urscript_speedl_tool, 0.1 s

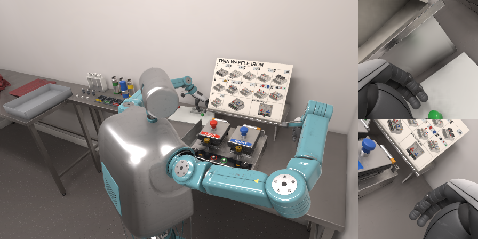R 393 620 749, 0 100 0, 27 0 96, 34, tips 15 22 125, 23 71 126, 6 71 125. L 79 860 1434, 0 100 0, -97 0 24, 25, tips 15 -27 124, 24 -67 125, 7 -67 125. Base. Camera 909, -5 54 84, 100 9 0

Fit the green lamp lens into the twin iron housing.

speedl(in_tool([0.000, 0.000, 0.000, 0.00, 0.00, 0.00]), a=5) # right
rq_move(164) # right
set_thumb([0.000, 0.000, 0.000]) # right
set_index([0.000, 0.000, 0.000]) # right
set_middle([0.000, 0.000, 0.000]) # right
speedl(in_tool([-0.001, 0.000, 0.069, 0.00, 0.00, 0.00]), a=5) # left
rq_move(186) # left
set_thumb([0.000, 0.000, 0.000]) # left
set_index([0.000, 0.000, 0.000]) # left
set_middle([0.000, 0.000, 0.000]) # left
set_base([0.000, 0.000, 0.00])
